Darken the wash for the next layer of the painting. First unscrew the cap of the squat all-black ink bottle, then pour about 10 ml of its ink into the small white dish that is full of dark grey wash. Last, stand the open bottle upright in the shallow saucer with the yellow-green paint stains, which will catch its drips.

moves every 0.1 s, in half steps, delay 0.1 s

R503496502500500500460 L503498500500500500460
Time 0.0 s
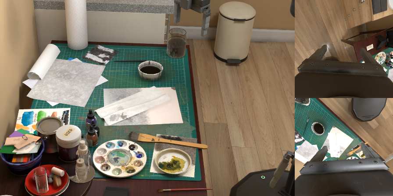C536 R540701619500600500570500429110e545611683 L590714443467593486412475541110e661697489

R502498501499496502460 L500498503503496502460
R497500498496490505460 L497498508505490506460
R489502492491480509500 L489496515512480511500
R482506484487470511500 L483494520518470516461
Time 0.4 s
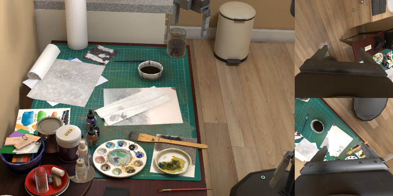C536 R539701617498600498574500433110e545613684 L589714444465593487411471535097e661697489

R473510476485460517460 L475492524526460519500
R465514470481452523460 L469492532536450521500
R457520464480444530460 L465490539542444523500
R450524456480440537466 L465492539548442523500
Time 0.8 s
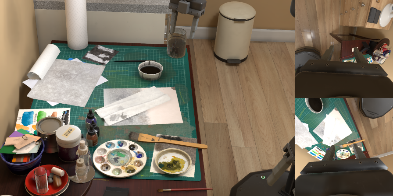C536 R530705610485597480594508466045e549629690 L581712451453588496413452488065e660699492

R445528450481442543500 L465492539553442519500
R442532448485444551500 L465494539557444514500
R437538444492448556500 L463494537558444512500
R432544443499452559500 L466494537560446509500
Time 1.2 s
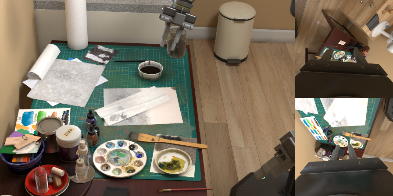C536 R519712600468586461593536501026e556654692 L574711459443582507432458440065e658699493

R431550445510456561500 L469496536564448507500
R433556446523460564500 L467496535565450503500
R436560448535464558500 L469498536566452498500
R438560452544466552500 L469498536567452497500
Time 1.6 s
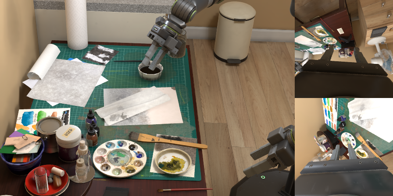C536 R501726587444571457558571540026e572696671 L565710468434572522469500405065e655700496

R442560458553468546500 L469498536568454495500
R447562461559468538500 L470498538567456492500
R451560465564468532500 L471498536568458488500
R456556468566468525500 L472500534569462486500
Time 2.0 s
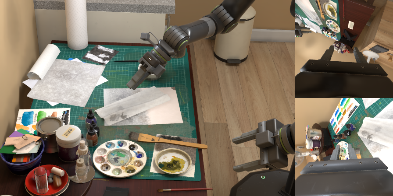C536 R490738579434568469527560575026e575707653 L558710475430563532499545410065e653700499

R461552472563470519500 L472500534571462485500
R466548475557472514500 L474502533571464480500
R474538481550476509500 L472502534571466480500
R481530486541480505500 L472502534571468477500
